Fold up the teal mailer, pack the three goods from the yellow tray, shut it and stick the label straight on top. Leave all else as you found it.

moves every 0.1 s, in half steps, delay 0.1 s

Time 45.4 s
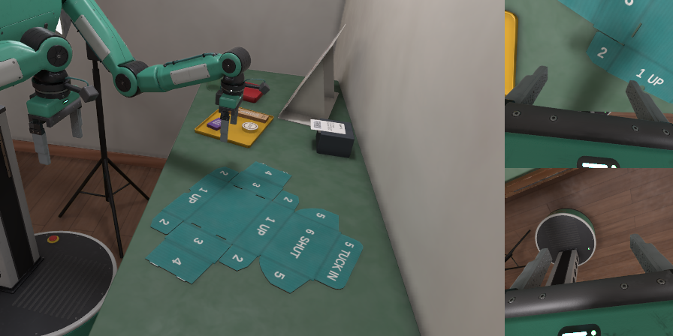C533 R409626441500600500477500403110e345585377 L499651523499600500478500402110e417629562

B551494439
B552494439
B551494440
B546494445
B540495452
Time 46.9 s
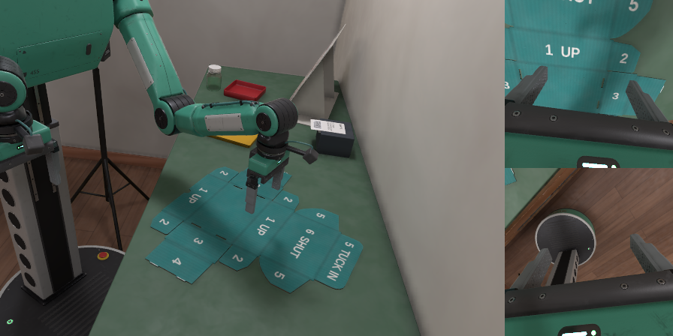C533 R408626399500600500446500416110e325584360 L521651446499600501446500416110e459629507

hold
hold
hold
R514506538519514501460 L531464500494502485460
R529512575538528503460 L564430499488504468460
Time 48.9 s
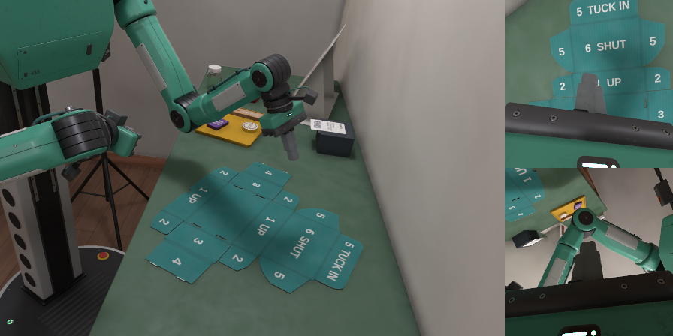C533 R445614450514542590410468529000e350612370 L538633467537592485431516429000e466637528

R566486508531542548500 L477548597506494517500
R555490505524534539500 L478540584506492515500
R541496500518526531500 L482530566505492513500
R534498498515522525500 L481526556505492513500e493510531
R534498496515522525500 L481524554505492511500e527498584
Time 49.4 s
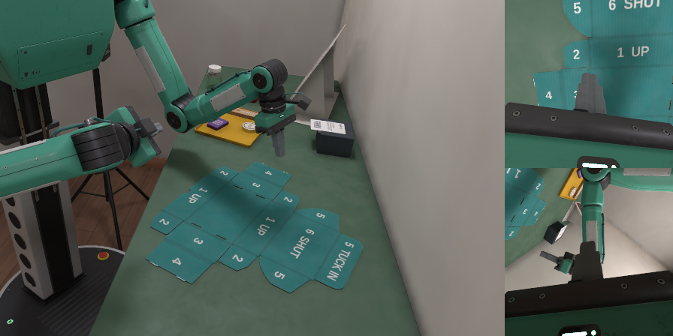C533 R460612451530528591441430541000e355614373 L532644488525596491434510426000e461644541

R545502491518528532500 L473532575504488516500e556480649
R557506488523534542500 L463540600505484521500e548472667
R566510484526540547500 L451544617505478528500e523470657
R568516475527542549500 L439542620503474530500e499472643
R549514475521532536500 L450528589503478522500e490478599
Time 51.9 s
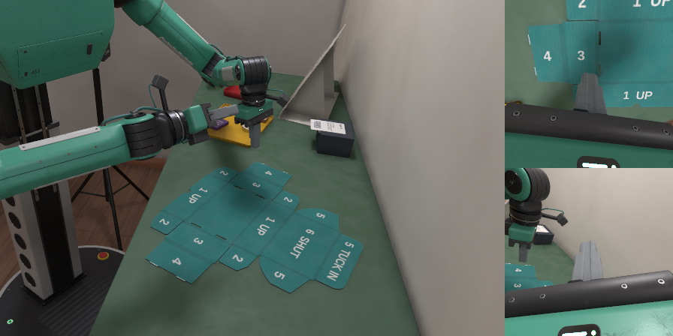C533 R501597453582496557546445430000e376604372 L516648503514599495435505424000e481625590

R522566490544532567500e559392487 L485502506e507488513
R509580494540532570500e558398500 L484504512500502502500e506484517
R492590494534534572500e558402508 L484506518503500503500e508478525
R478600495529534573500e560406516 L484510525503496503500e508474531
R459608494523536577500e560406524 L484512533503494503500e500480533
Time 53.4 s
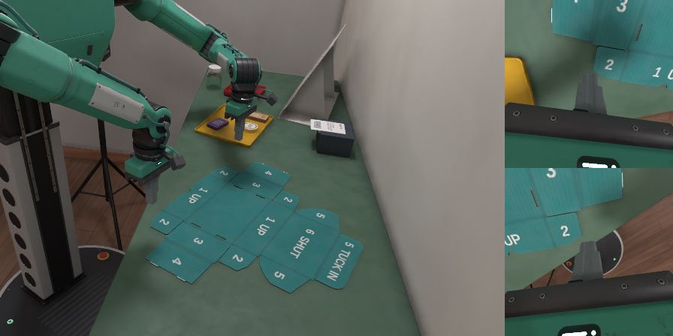C533 R456656443501600499451500413000e410547382 L505657529500600500451500413000e475613616

hold
L496498499
hold
R498498500
L495498497
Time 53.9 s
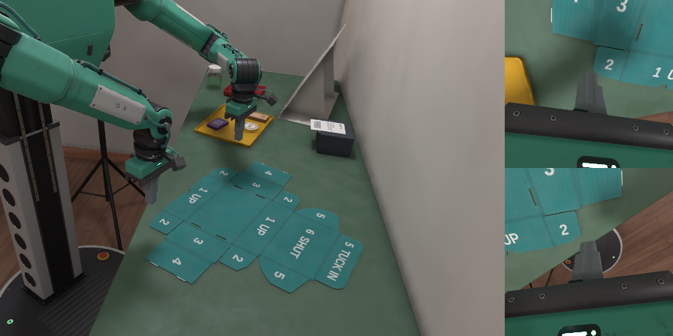C533 R456657443500600500451500413000e411548382 L505657529500600500451500413000e475613616

L495498497
R498500499
hold
hold
R502540500e506546500 L499540502
R506582500e511584501 L499582502
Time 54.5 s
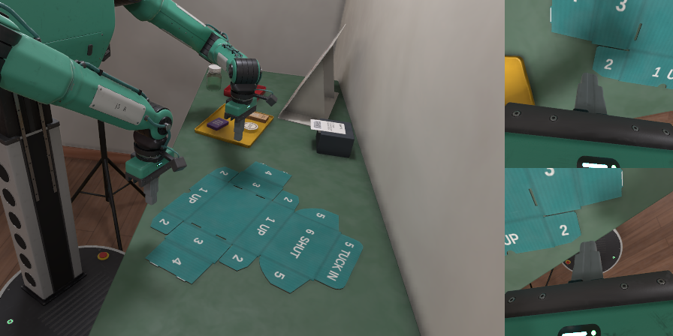C533 R456657443500600500451500413000e411548382 L504657529500600500451500413000e475613616

R506602500 L499600502
R506594499e507590511 L499592502500500500500
R502570500e495582503 L497570503
R498544500 L497544503
R498530500 L496528501
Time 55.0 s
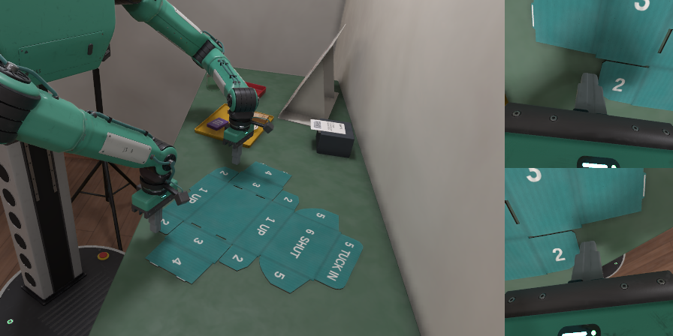C533 R458680443499600500451500413000e412570383 L505680530499600500451500413000e469619616

R498524500 L498524499
R498514500 L498514499
hold
hold
R495506503 L498506499
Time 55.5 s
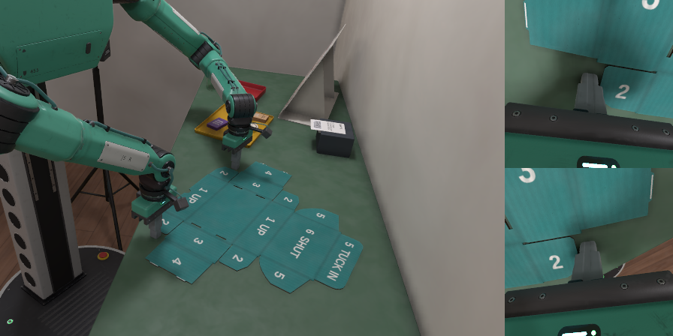C533 R458684443501600499451500413000e412574384 L504684530500600500451500413000e469621615

R493500506 L497500495
R497498511 L493498489
R500496516 L490496486
R499492513 L489490490
R497482505 L493482496
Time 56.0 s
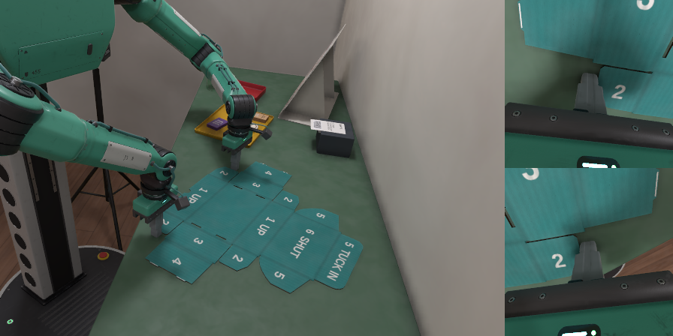C533 R459684445500600500451500413000e413574384 L504684528500600500451500413000e469622614

R500470506 L494470493
R502460510 L491460490
R508456515 L487456483
R508464516503500497500e507480504 L487462483496502501500
R498492500513500493500e481498482 L500492498485500508500
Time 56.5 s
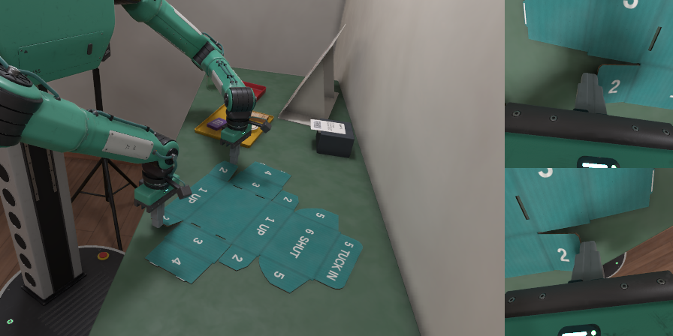C533 R459676446499600499451499413000e413570384 L503677527500600501451501413000e470620613

R487524481523500486500e443524452 L509524518477500514500
R484542479527500483500e437542454 L507540521475500515500
R491542490525500485500e449542468 L502540508474500513500
R500524502525502485500e459534477 L497524497474500513500
R507502513525502485500 L493502487475500515500
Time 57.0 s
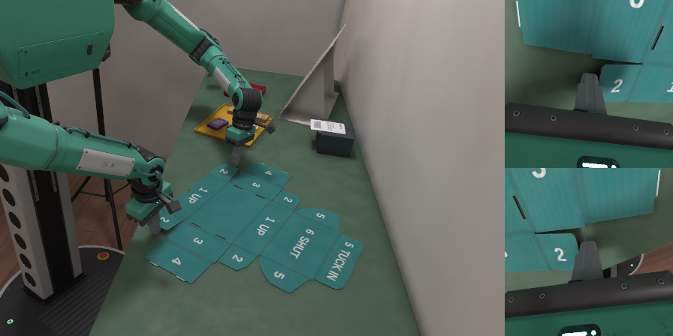C533 R458682444510598518452520414000e402576376 L504682529490598482452479415000e466618620

R509484518531500482500 L487484483469500518500
R509470520534500479500 L484472479466500519500
R513462526525500485500 L479464472476500512500
R516462533513500493500 L475464467489502507500
R520470540 L478468462
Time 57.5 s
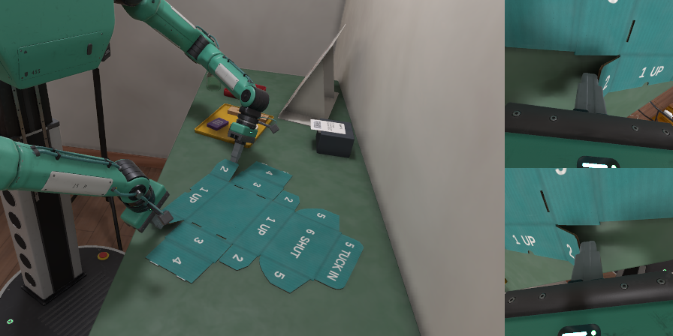C533 R460678448524588542457548424000e391580370 L501678524477587458457452424000e462618624

R526476547e538494521 L472476453498500500500
R532490562e552506534 L462490439
R536504571e561516547 L455502429
R533522566e556528550 L460522432
R527534551e542534545 L468534446
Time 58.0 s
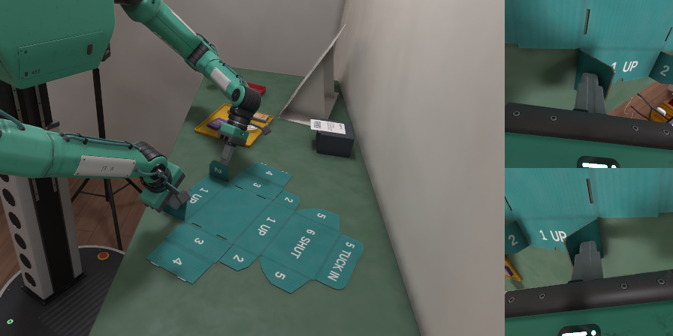C533 R469674463524587543457549424000e402581377 L493674510475586456458450425000e463624616

R516534533e524530531 L477532467
R505516513498500500500 L488514486503500497500
R493468489484500508500 L506468509518500489500
R489424464468500518500 L522426523532500482500
R500416440464498519500e532400504 L550416527536500479500
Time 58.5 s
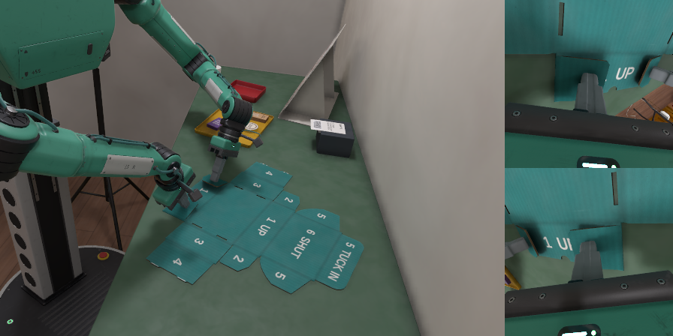C533 R473677470522590539456544422000e410584384 L490677503478590461456456422000e464629609

R516436424469498518500e522418505 L574436523531500482500
R534470407475500515500e509456502 L597470515524500488500
R546500396480500511500e502486501 L612498511520500489500
R548514393484500510500e503502503 L615512508518500489500
R549516393484500510500e509508510 L617514508516500490500
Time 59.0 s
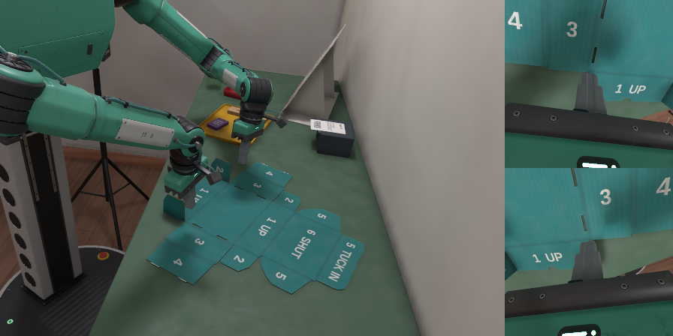C533 R480665448508599513452515414000e414567385 L512665508492599486451484414000e479621600

R552520396484500508500e512516516 L615520506514500490500
R554526404485500506500e521528526 L612524501514500490500
R556544420491500504500e526544537 L596542488
R556556445496500501500e531558548 L575556477505500497500
R537554468e523554542 L545554481
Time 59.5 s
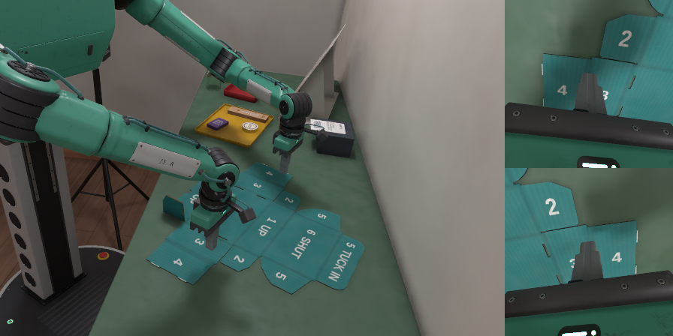C533 R495672422500600501451501413000e419572390 L543672508499600499451498413000e489619585

R519542485 L521542486
R505530497 L503532495
R499524502 L496526499
R498514500 L496516501
hold
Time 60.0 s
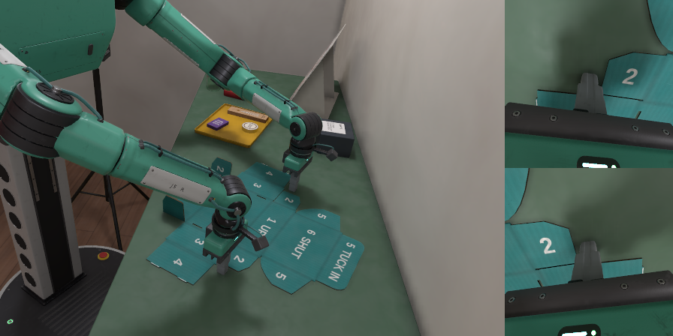C533 R501683417500600500451500413000e422582397 L549684506499600500451500413000e489621576

L500504500500500500500
hold
L500504498
R502504501 L498502492
R507500504 L499500486
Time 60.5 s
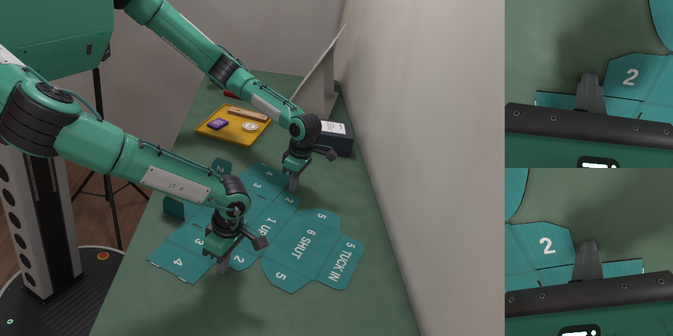C533 R501683417500600500451500413000e422582397 L549684506500600500451500413000e489621576

R513500509 L495498481
R509498512 L491496482
R503492512 L491492488
R500484506 L493482496
R500468508 L492468494
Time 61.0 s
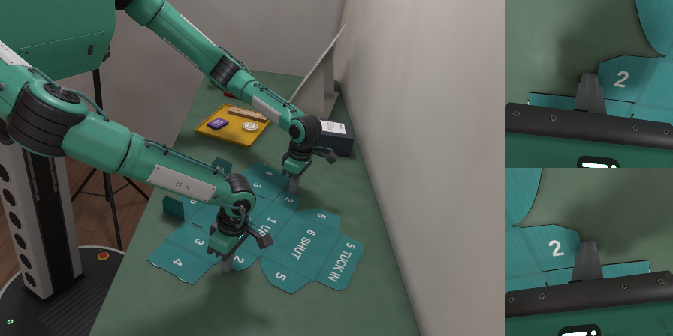C533 R504683419500600500451500413000e423583399 L549684502500600501451500413000e489621574

R501458512 L489458490
R504456517e509474504 L487456483
R507464519501500498500 L487464481496500499500
R498492500508500484500 L498492499481500499500
R485524483516500471500 L509524518467500498500
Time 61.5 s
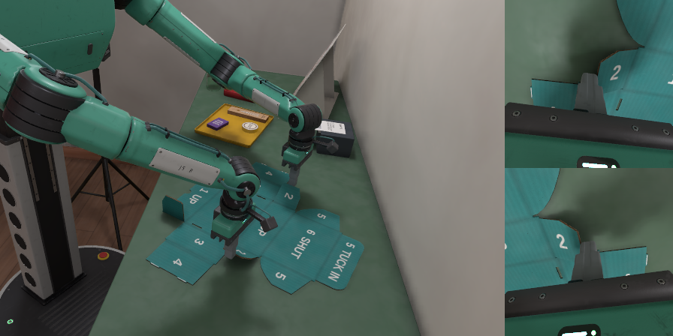C533 R505674421502600500451501413000e424576398 L547674500501600498451499413000e490619575

R483540480516502467500 L507540519464498497500
R491538490515504468500 L500538508466496496500
R499522502515506469500 L495522497467496498500
R505500513517506469500 L491500490465494499500
R509480518519508462500e459510467 L488480484458492496500
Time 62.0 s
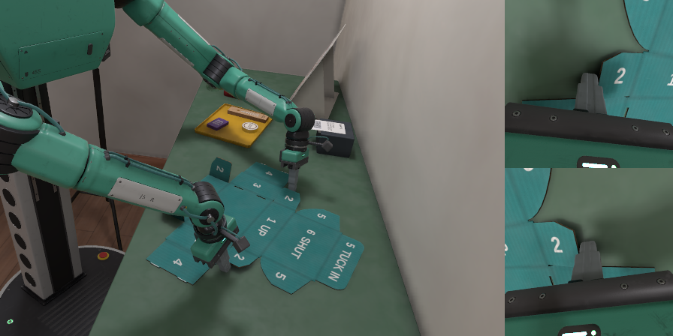C533 R503682419531594514453528417000e411582385 L548683502503594466453471416000e482625587

R509468520520512458500e456506466 L484468479451490496500
R511460528515508469500e475504482 L480462470467492498500
R515462535509504485500e500498500 L477464465484496500500
R520470538e520494514 L478470460
R526478547e531496523 L472478453
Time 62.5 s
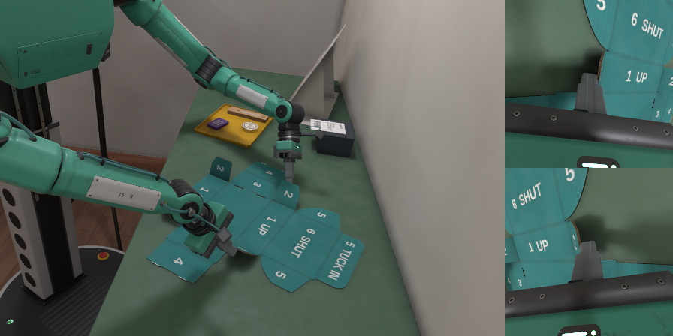C533 R507674425554581523457550424000e403583378 L545675496509581442458450424000e474629594

R534488564e540508537 L462488437
R536502571e549514549 L455502429
R533522566 L458520432
R526536553 L468534446
R515532533 L479532466
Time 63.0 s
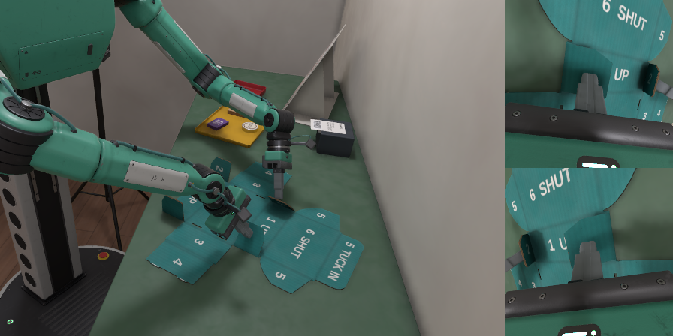C533 R517675442554581523457549424000e414585388 L535676479508581442458450425000e474633586

R502518518499498502500 L488514486504502501500
R484482520491492523500 L502466510525506502500
R466454535486486545500 L515422525549512504500
R454456573489484548500e549452548 L531414532560516516500
R451480599496486542500e546484561 L542434529561516530540
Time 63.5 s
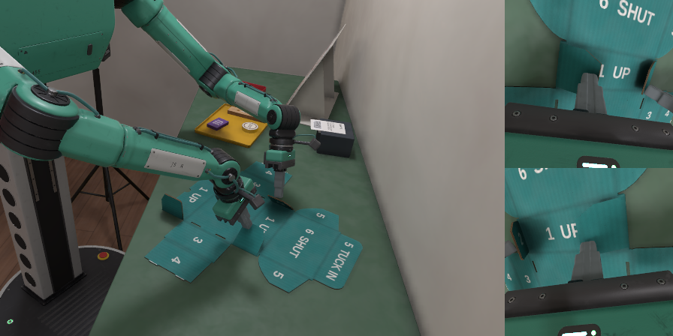C533 R514673451534592520453535419000e421583396 L536669479502592462454467417000e481630579

R457502583501490529500e531504550 L542460518550514535540
R465514550502496516500 L533484508535510534540
R468518535500498510500 L528496505529508534531
R469518533500498508500 L528496505526508531500
R476526527 L517494504517506518500
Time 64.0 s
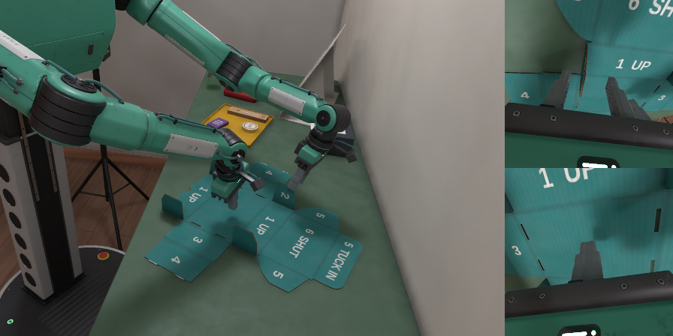C533 R505676468514597521452525416000e428582406 L547664483469595500452484414050e497611552

R484536512 L503496503508502506500
R491538504 L497498503
R494536501
R496524501
hold
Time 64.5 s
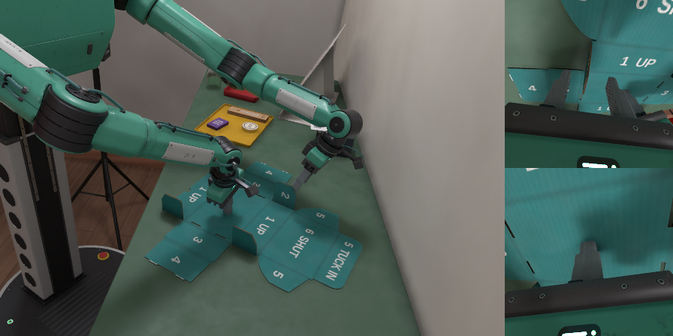C533 R502683471513597521452525416000e428587409 L548663484463593506451486414050e499605542

hold
hold
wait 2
L500498502
L502498501
hold
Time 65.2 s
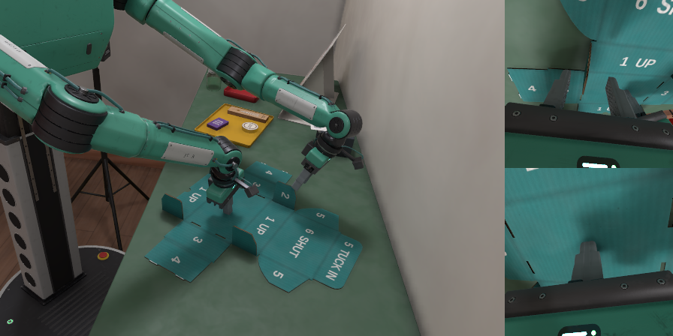C533 R502683471513597521452525416000e428587410 L548663484464593506451486414050e499605542

hold
hold
L483536504500500500494
L468566510500502500460
L474550511500502500460
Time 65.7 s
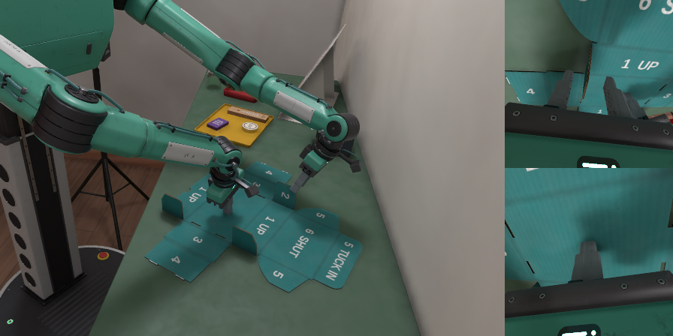C533 R502683471513597521452525416000e428587410 L546669484463593506451486414033e498606542

L493514504498500500478
hold
L498498500499500496500
L493494504493500481500
L485486508484500467500
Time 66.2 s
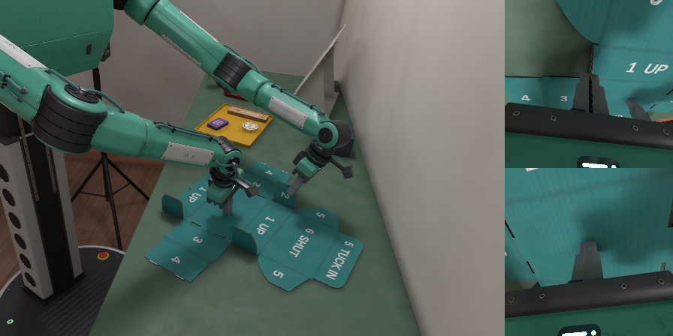C533 R502683471513597521452525416000e428587410 L544672485466594505450486414002e496611545

L481484513476500454500
L475486516474500447500e470536627
L469486518473498441500
L464492521469496434500
L458496523464496429500
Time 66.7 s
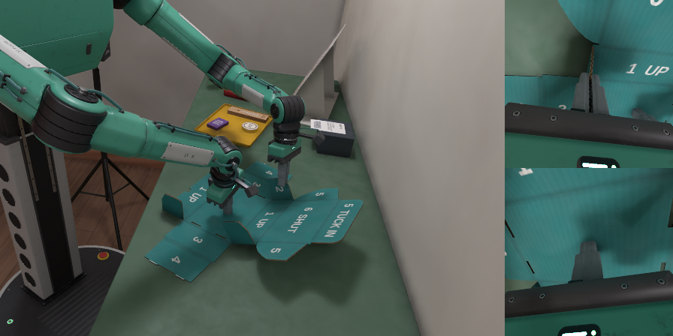C533 R502683471513597521452525416000e428588410 L537667489513597482446492416002e489621577

L454502524471498443500
L458510523485498467500
R496524499 L465512515496500484500
L470514512503500495528
L477514506505502503500
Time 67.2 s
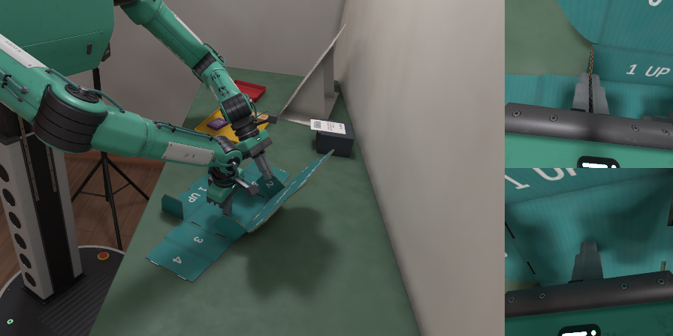C533 R502683472512597521453525415000e428588410 L529667494553577464446497416004e473627601

hold
L500500500
L498500500500500502520
L475496515498498499500
L443494535493498498500
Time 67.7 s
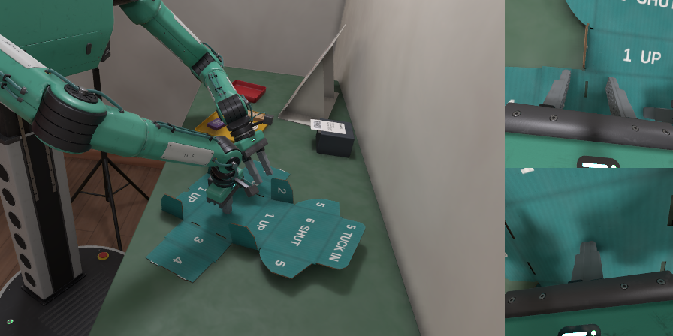C533 R502683472512597521453525415000e428588410 L525668495551578465446498416050e472627602

L421496549489496497500
L414500552487496497500e448484573
L414506552487496497500e446480571
L418512549487496497500e442480566
L421518547489496497500e438484559
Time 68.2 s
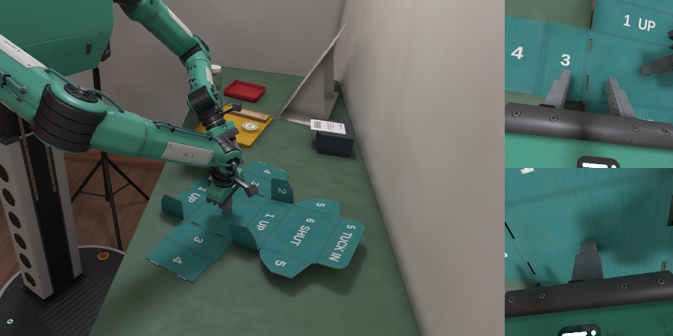C533 R502683472512597521453525415000e428588410 L504668508555573459449490415050e459624620

L428520543491496496500e440484550
L453516526493498498500
L482506509
hold
hold
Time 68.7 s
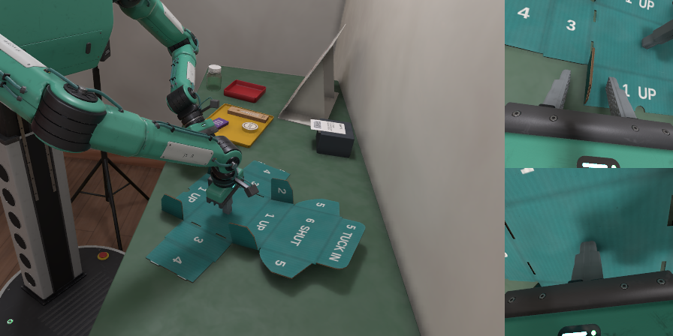C533 R502683472512597521453525415000e428588410 L491672516557568455450486415050e447620631

hold
L500500500
hold
L502502500
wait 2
L496500499500496500480
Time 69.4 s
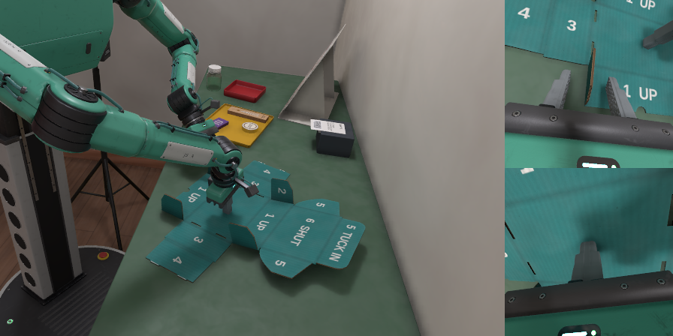C533 R502683472512597521453525415000e428588410 L491672516557569455450486414050e447620631

L492500500500494500460
L492500500500496500464
hold
hold
L501498498503500503500
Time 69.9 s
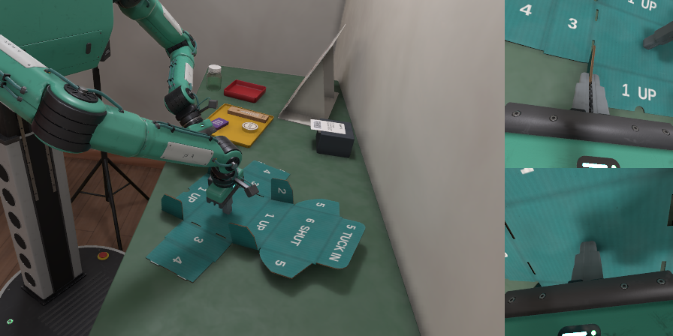C533 R502683472512597521453525416000e428588410 L490672516559569457453486413002e445622631

L511492493514500521500
L520486489527500541500
L529486483536502553500
L534488479540502560500
L539494476543502565500
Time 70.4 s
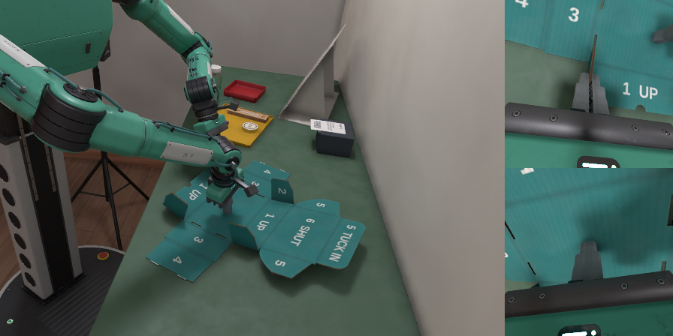C533 R502683472513597521452525416000e428588410 L494668513531592474456490411002e461621621

R497524497499498502500 L547500472544502569500
L548510469545504571500e582506358
L546520470541504566500e587474369
L541528473536504555500e577456386
L534534479527504543500e556460402
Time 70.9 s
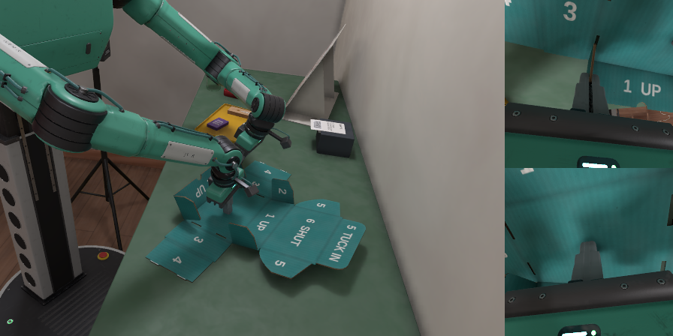C533 R502683471513597521452524416000e429588410 L505667506463592515456498410002e486621585

L527534485520502532500e535470419
L520534489514502521500e522478439
L513528493506500507500e512488466
hold
L504520499
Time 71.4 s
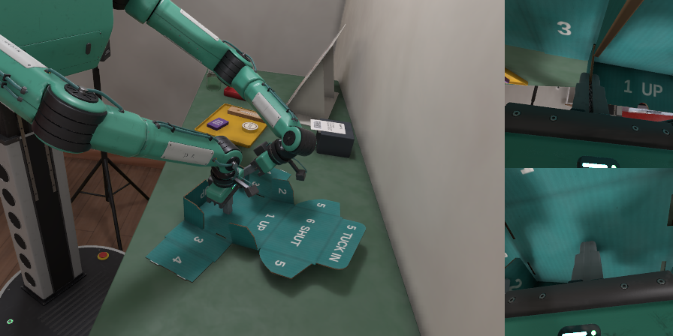C533 R502683471513597521452525416000e428588410 L510670503439573531454500411002e496613564

hold
R495522497
R496492499e504488499
R494448501e504460484
R493404506500498500500e504436474 L502516500496500491500
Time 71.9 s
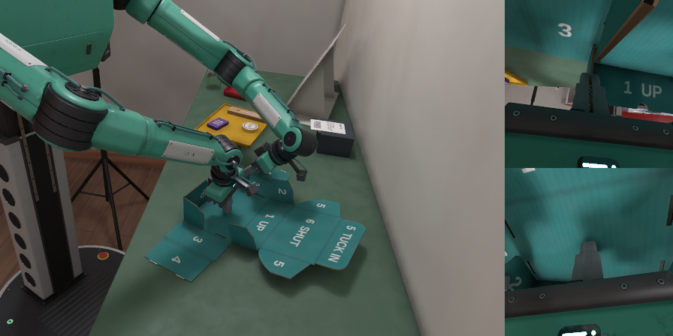C533 R502681471512597521452524416000e429587410 L511671503439573531454500411003e496613564

R486386510e501428473
R457406519e495436470
R422444528e485452465
R416482525e484474471
R435508518
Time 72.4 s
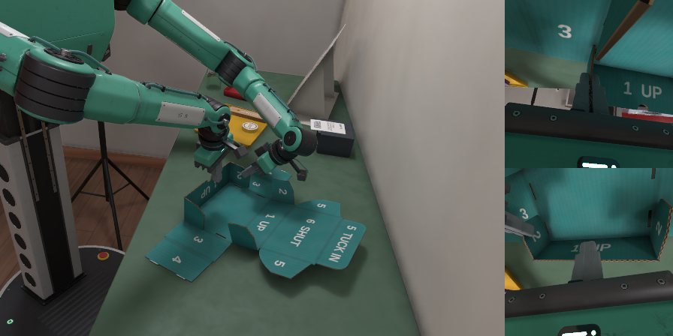C533 R491659476513597521453524415000e428569401 L511671503440574530454499411002e496613564

R462528512
R485540506
R496532501
hold
hold
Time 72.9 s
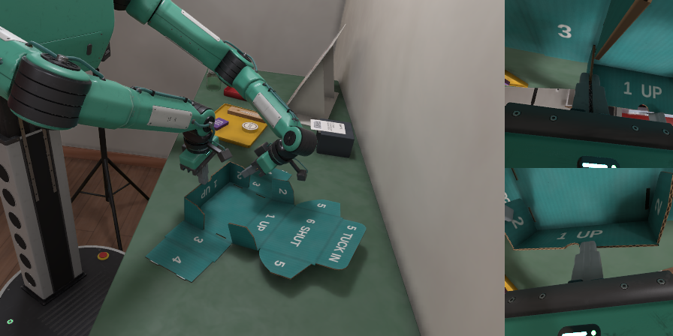C533 R484664479512597521453524415000e426571400 L511671503440574531454500411002e496613564

L498516500499498494524
hold
hold
hold
L498498500
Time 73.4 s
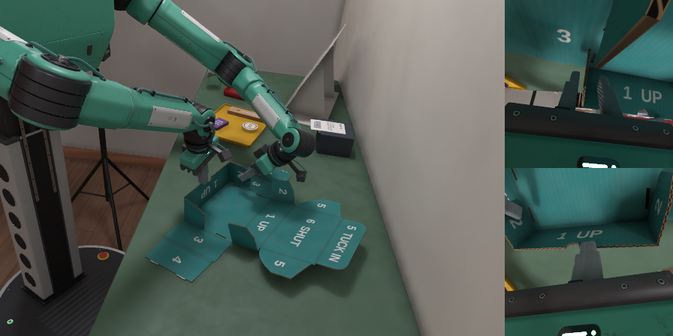C533 R484664479512597521453524415000e426571400 L511673503441575530455500411026e496614565

L500466500498504499500e516472504
L506424499495510497500e534436514
L520428491484532494500e544416501
L537466483471560491500e542412485
L550490479463576491500e534422479
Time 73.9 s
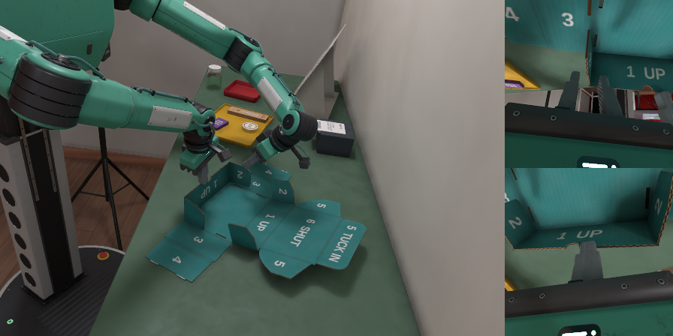C533 R484664479512597521453524415000e426571400 L514661502450581532439494421026e502602567

L552496477463580491540e519450487
L551496475462580489540e510474498
L551496473460580487540e506482509
L551496473460580487540
L549496471460580489537
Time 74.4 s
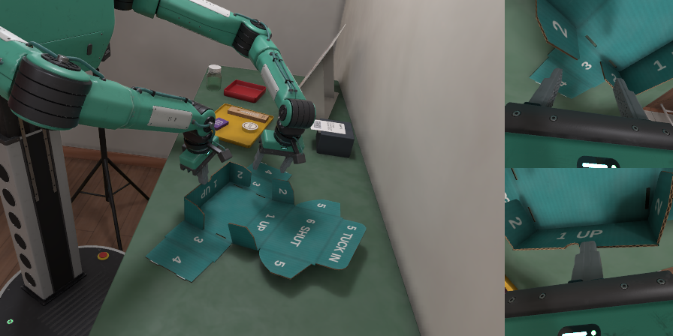C533 R484664479512597521453524415000e426571400 L529660495483595525402485489082e507589567

L546506470462578489500
L542518471464572488500
L528544479475550492500
L512570491489522497500e492526492
L500574498
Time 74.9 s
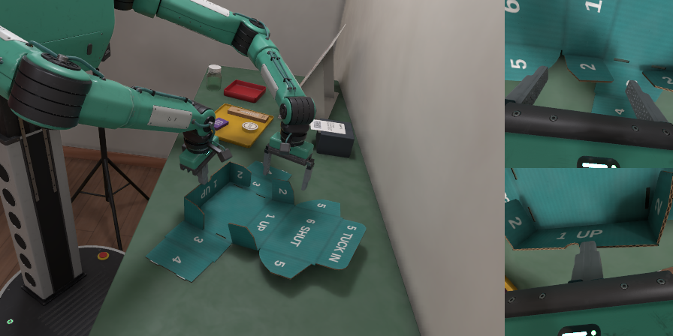C533 R484664479512597521453524415000e426571400 L539667489500600500413500549109e506590573

L498556499
L487532505
L476502512
L471480516
L473468515
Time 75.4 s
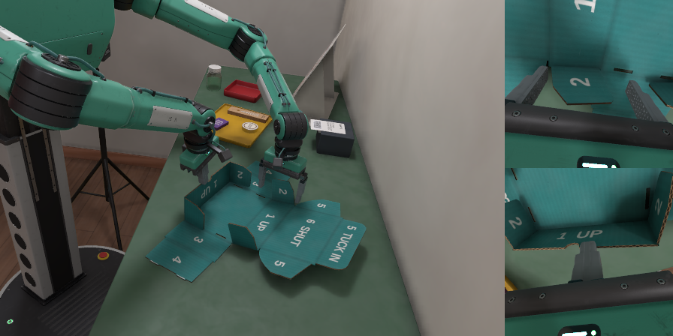C533 R484664479512597521453524415000e426571400 L536676490500600500413500550109e505594573

L471464516503500503500
L468464518507500511500
L466468519
L464474519503500505494
L464484519
